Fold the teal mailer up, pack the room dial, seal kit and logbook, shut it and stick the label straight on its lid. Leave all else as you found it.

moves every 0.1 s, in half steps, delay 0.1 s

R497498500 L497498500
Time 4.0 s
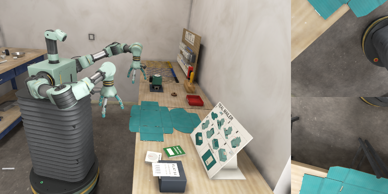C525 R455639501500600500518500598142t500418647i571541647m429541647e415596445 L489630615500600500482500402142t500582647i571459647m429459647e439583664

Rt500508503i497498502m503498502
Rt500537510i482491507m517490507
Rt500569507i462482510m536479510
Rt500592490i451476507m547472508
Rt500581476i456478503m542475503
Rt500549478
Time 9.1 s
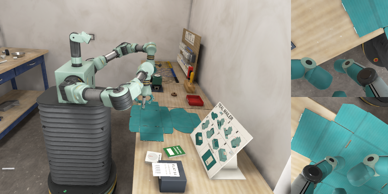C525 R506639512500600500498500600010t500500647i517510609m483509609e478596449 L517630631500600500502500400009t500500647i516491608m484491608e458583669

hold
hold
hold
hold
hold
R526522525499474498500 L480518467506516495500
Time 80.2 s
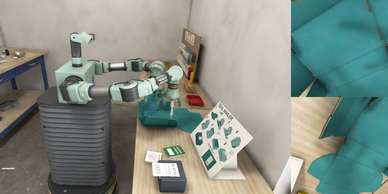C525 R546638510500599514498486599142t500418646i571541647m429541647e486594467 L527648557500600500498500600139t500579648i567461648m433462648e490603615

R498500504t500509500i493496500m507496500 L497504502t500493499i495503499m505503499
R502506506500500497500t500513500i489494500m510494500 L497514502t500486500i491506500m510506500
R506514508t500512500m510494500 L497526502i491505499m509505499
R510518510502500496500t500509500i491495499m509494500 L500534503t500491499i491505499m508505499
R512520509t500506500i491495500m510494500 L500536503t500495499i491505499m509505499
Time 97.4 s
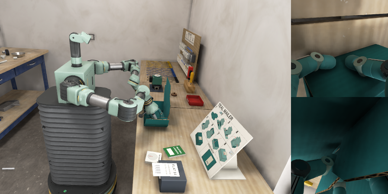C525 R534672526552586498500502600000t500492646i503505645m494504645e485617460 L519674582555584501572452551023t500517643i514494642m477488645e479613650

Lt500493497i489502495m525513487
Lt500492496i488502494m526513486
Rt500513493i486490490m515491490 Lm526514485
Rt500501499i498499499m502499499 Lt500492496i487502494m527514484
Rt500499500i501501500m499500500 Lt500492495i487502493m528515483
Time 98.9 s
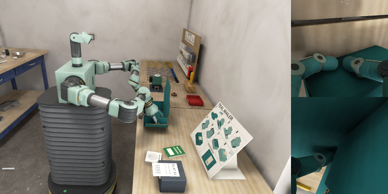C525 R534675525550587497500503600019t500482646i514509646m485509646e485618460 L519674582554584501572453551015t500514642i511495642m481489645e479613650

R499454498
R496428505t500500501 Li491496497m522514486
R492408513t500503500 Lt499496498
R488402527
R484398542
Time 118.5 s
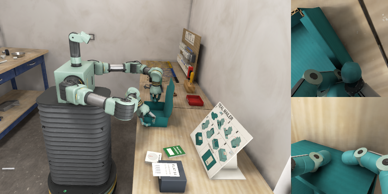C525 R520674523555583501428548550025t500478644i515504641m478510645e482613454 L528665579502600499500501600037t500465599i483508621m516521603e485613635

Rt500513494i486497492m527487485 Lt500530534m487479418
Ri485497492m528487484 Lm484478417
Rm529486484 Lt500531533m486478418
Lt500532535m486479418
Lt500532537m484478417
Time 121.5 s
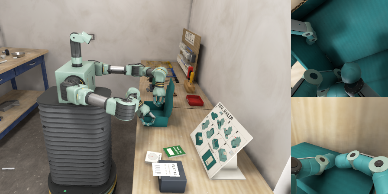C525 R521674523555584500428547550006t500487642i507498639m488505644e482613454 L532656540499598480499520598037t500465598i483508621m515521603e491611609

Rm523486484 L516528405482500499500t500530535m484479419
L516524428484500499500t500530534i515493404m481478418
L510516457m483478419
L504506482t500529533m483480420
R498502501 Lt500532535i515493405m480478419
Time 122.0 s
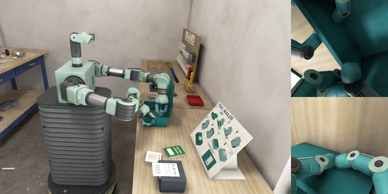C525 R521674523555584500428547550006t500487642i507498639m488504644e482613454 L535661523500595469500531595037t500465599i483508621m516520603e490616594

Lt500531533i516493405m481479420
Lt500530533m481480420
Lt500531534i516493406m478479419
Lt500532534m480480421
Lm477479420
Li516493407m479479420
L496496505t500527533i517494407m479481421
Ri488500493m523485483 Li517493408m476479420
Lm479480421
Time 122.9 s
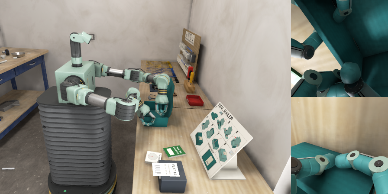C525 R521674523555584500428547550006t500487642i507498639m488504644e482613454 L535661523500595469500531595036t500466596i483507621m516520603e490616594

Lm476479420
Lm478479421
Ri488501495m522486484 L498498501i517493409m479481421
Rt501508496i492503497m518488487 L498506501i518493409m476480420
Rt501506497i495505499m516489489 L498518504i517493409m479480421
Rt501504498i497506500m514490491 L499526506i518493409m476479420
Rt501503499i498506501m512491493 L498528507i517493409m478479421
R498504501i498507501m511491493 L499524506i518494409m479481421
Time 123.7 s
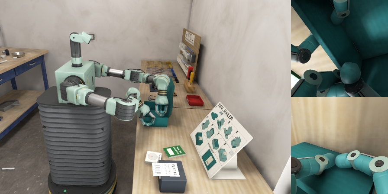C525 R521674523555584500428547550007t500486643i508498639m488504644e482613454 L535663523500595469500531595036t500465597i483507621m516520603e490618594

Ri498507502m510492494 L498526507t500528533i517493408m478479420
R500506500t501503499i499507502 L499532506t500532537i517494407m481480420
R500508500m510492494 L499540506t500534538i516494406m480479419
L499542506t500531537i516495406m482479420
Ri498505500m510493494 Lt500532537i519492404m481479419
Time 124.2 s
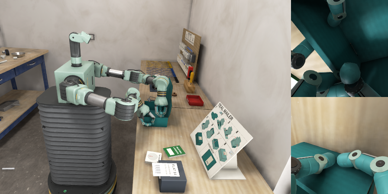C525 R520674523555583500428548550009t500485643i509500641m487504644e482613454 L535665524501595468501532595037t500464597i482507621m516520603e490620595

Ri498504500 Lt500529534i526489402m484479419
Rt501503499 Lt500533538i534483402m484480420
Rm510494494 Li532483400m483480419
Lt500533539i533482401m485480420
R501500502500500500500t501503498 Li531483400m483479419
Rt501503498m510495494 Lt500534539i531482400m485479420
Rt501503499i499503500m510495495 Lm484479419
Rt501503499 Lt500534539i530481399m486479419
Rt501502499m510495495 Lm486480420
Lt500534539i529480400m484479419
Rt501505499i496501500m512494495 Lt500534538i530480400m486480420
Lt500533537i529479401m483479419
Rt501504499i497501500m510496496 L499538506t500532536m485479420
Rt500501499i499501500m504498498 L498522504502498503500t500535537m483479419
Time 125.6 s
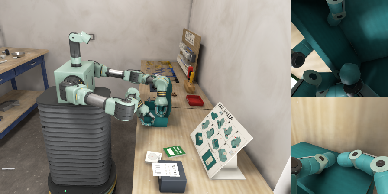C525 R520674523555583500428548550009t500485644i510500642m487504645e482613454 L535665524501595468501532595037t500464598i482507621m516520602e490620595

Rt500499499i501501499m500500499 L498500504502496503500i529479400m485479420
R503500500t500498499i502502499m498501499 L500476503501494502500t500530534i528478400m486480420
Rt500496500i503502500m497502500 L497454502501492502500i523484399m484479419
R498492501t500495501i504503501m497502500 L482436526504494499500t500535537i516491401m486480420
R494486502500500500500t500490502i509507503m491507501 L461434554509496498500i518491401m484479419
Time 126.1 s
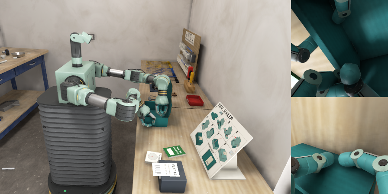C525 R521675523555584500427547550015t500482643i512501641m484505645e482613454 L536662524501595469497531595037t500464598i482507621m516520602e490618595

R491474502t500491502i510509504m492507501 L449446588514498499500t500533537i517492402m486479419
R487460502t500494502i509509504m494507501 L443458608516498501500t500533537i517493402m486480420
R482444499i506507503m497504501 L447470622517500502500i517492402m484479419
R476432495t500499501 L454480629517500502500t500534538i517493402m486480420
R476418488 L462486633517500502500t500533537i517492402m483479419
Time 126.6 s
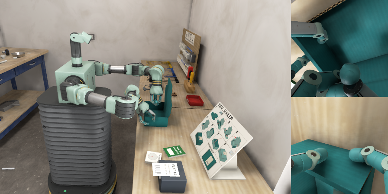C525 R519668522555584500427547550037t500473646i522512646m476513646e482610454 L526652543502598479496521598037t500464597i482507621m516519602e490611612

R475406484 L469490636516500501500t500533538i517493402m485479420
R476398478 L470492637514500502500t500533537i517492403m483479419
R476398475 L473492638514500502500i518493403m484479420
R481422482 L473492638514500502500i517492403m484481421
L474492635517500502500i518493404m481480420
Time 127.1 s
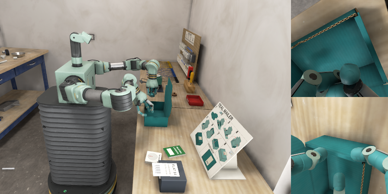C525 R514649518555584500427547550038t500472646i523513646m476513646e478597449 L520650572501599489495511599037t500464598i482507621m516519602e485606636

L474492635517500502500t500533536i518492404m483481421
R497496500 L476492631516500501500i518493404m480480420
L480494600511500502500t500529533i518492405m481480421
L488496557t500533535i519493405m479480421
Lt500531534i518492406m480480421
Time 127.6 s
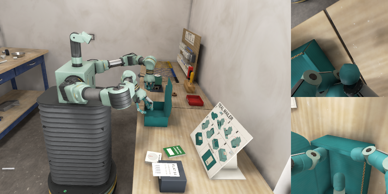C525 R513645518555584500427547550038t500472646i523513646m476513646e477594448 L515649598500600499495501600037t500464597i482507620m516519602e475602654

Lt500529533i519493406m480481422
Lt500533536m477481421
Lt500531534i519493407m479481422
Lt500533535i517494408m476480421
Li520493407m479482423
L498496497t500529535i520493408m476480422
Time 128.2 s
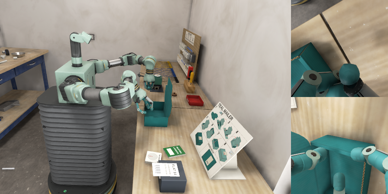C525 R513645518555584500427547550038t500472646i523513646m476513646e477594448 L515649600500600500495500600036t500465595i482506620m516519602e474601656

Lt500529536i519493408m478480422
Li518493410m476480422
Li517494410m478480422
Li517495410m478482423
Li517494410m476481422
Li517495410m478482423
R497496500 Li520493409m476480422
R497490500e500490500 L497490500t500530536i517494410m479482423e505502496
R497478500e500478500 L497480500t500530535i520493409m476480422e505490496
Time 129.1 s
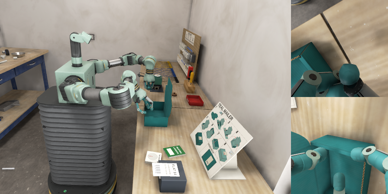C525 R513645518555584500427547550038t500472646i523513646m476513646e477594448 L515649599500600500495500600037t500465595i482506620m516519602e475601656

R497466500e501466502 L499464498t500530536i521492409m478481422e503474498
R498454501e501458502 L497454500t500530535i519494410m476480422e502458496
R498442501e500450500 L497442500t500529534i521493409m478480422e502450496
R500434500e498446501 L497436500t500532536i518494410m478482423e502444496
R497436500e500446500 L498438501t500531535i520493409m478480422e502444496
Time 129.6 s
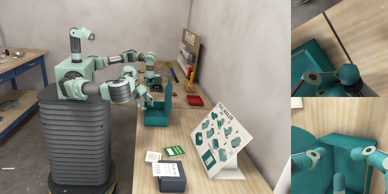C525 R513637518555584500427547550038t500472646i523513646m476513646e477586448 L515641599500600500495500600037t500464595i482506620m516519602e475595655

R497442500e500450500 L498442501t500530535i518495411m478482423e502446496
R497450500e501454502 L498448501t500533536i519494410m476481422e502452496
R497452500e501458502 L497452500t500531536i521493409m478481423e502456496
R497456500e503460500 L497456500t500529535m476480422e503458498
R497452500e503456500 L499452498i518494410m479481423e503454498
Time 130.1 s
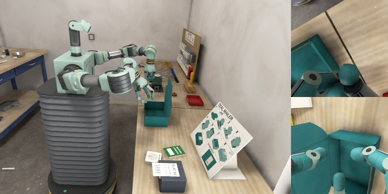C525 R513625518555584500427547550038t500472646i523513646m476513646e476575448 L515629599500600500495500600036t500465594i482506620m516519602e475584655

R497444500e503450500 L497444500i520493409m476480422e503448498
R497440500e501446502 L497438500i518495411m478480423e502444496
R497442500e501448502 L497442500i520493409m476480422e502446496
R497444500e501450502 L497444500i521493409m478480423e502448496
R499448498e501452502 L497448500i518494410m478482423e502452496
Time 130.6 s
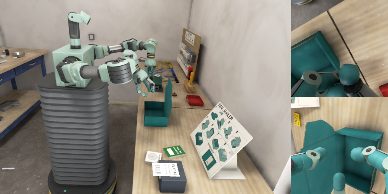C525 R513614518555584500427547550038t500472646i523513646m476513646e476564448 L515618599500600500495500600036t500465594i482506620m516519602e475573655

R500448500e501452502 L497448500i520493409m478480423e502452496
R497452500e503456500 L497452500i518495411m478482423e503454498
R497446500e503452500 L497446500i519494410m476480422e502450496
R497442500e503448500 L497442500t500529535i521493409m478481423e502446496
R497438500e501444502 L497438500t500529536m476480422e502442496
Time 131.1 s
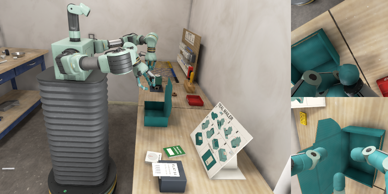C525 R513604518555584500427547550038t500472646i523513646m476513646e476553448 L515608599500600500495500600037t500464595i482506620m516519602e475562655

R497442500e501448502 L497442500t500529535m479481423e502446496
R497450500e503454500 L497450500t500532537m476480422e503452498
R497462500e504464502 L497462500t500532535m478481423e503462498
R498476501e504476502 L497476500t500530534m476480422e503476498
Lt500532536m478480423
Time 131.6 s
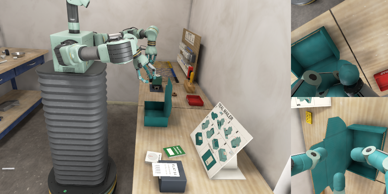C525 R513593517555584500427547550038t500472646i523513646m476513646e476542448 L515597599500600500495500600037t500464595i482506620m516519602e475551655

Lt500529536m478482423
R497496500 Lm478480423
Lt500529536i518494411m478482423
Li518494410m476481422
L497496500i520493410m478482423
Lt500528534i517496411m480482424
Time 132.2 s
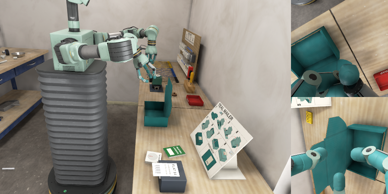C525 R513593518555584500427547550038t500472646i523513646m476513646e477541448 L515597599500600500495500600036t500465594i482506620m516519602e475550656

Lt500543546i501505425m492489436
Lt500567554i486513463m507500471
Lt500598554i502503507m493495521
Lt500609550i543478537m450470552
Lt500610544i582455527m415450545
Lt500604523i575453512m419442525
Lt500550498i551468495m452464501
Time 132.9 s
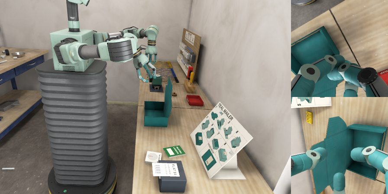C525 R513593518555584500427547550038t500472646i523513646m476513646e477541448 L515597599500600500495500600027t500522650i519493654m478503649e475550656

Lt500518495i523486492m481481493
R498502494t500495500i505503500m496503500 L495500504t500503498i507495497m496492497
R504528462499496508500t500487500i512507500m489507500 L475520524t500493499i493503500m506498498
R510556427496490515500t500479500i519511500m482511500 L453544548500502500500t500485500i494503499
R515580396497486522500t500475500i523514500m477513500 L435562566t500486500m507502498
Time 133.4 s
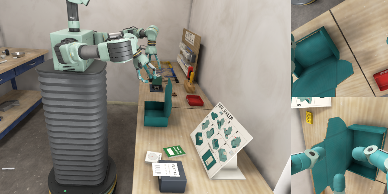C525 R514594516554584500427547549047t500468646i527515646m473516646e476541446 L514598600500600500495500600136t500575645i566462651m431463649e474550657

R516590385495484524500t500475500i523514500m477513500 L428568574t500492500i500500496m505501498
R516592381496486525500 L426570575500502500500i499500498m506502499
R517592382495486524500 L426572575t500498500i497502498m507504499
R517592382495486524500 L428572577500502500500t500497501i495503499m508505500
R517594382495484524500 L428572577t500495501i494503499m509505500
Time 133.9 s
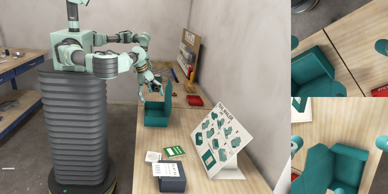C525 R517613493538592502415534540110t500437647i554532646m446531647e463554429 L501612615500600500497500600114t500561646i560466648m442467647e460560673

R517594382495484524500 L429570576500502500500t500494500i493504499m509505500
R517594382495484524500 L431568572t500495500i492504499m510505500
R518592384495486524500 L440558563t500496500i492505499m510505499
R518592384494486525500e502524503 L450546550t500495501i490505500m504502500
R520592383494486525500e515526514 L468528531t500494500i496502500m504502500
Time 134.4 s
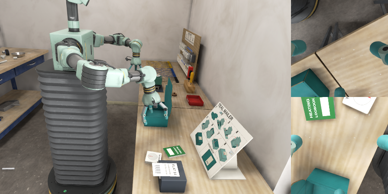C525 R521633469521598503406519529112t500436647i555532646m445532647e455562422 L486627631500600500498500600092t500554646i549472647m456475647e442567685

R518592384495484524500e526530521 Lt500494500i496503500
R517588390497486522500 Lt500503500i497502500m503502500
R516578401496486521500 Lt500498500i489506499m509505499
R510550433 Lt500499500i497501500m501500500
R504522465 Lt500494499i496502499m504502499
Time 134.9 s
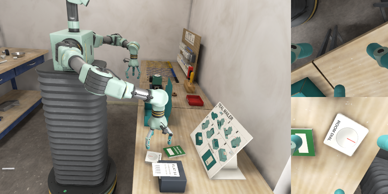C525 R524653445503600501402502519112t500436647i555532646m445532647e459568426 L483631635500600500498500600079t500550647i541476647m461478647e436568688

Lt500499500i503499500m496497500
Lm497498500
hold
L498498501
hold
